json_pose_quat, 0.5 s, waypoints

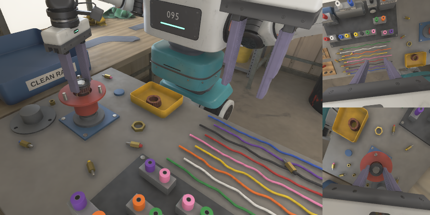R 471 -82 992, 0 0 -100, 92 39 0, 51. L 379 339 1119, 0 0 -100, 0 -100 0, 56. Base. Camera 740 432 1326, -62 -49 -62, -63 77 2
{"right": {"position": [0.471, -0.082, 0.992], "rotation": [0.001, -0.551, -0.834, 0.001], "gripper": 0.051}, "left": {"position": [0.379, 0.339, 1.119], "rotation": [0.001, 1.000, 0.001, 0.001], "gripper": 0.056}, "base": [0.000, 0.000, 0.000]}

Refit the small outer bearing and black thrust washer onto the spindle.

{"right": {"position": [0.470, -0.082, 0.976], "rotation": [-0.002, -0.551, -0.834, -0.001], "gripper": 0.041}}
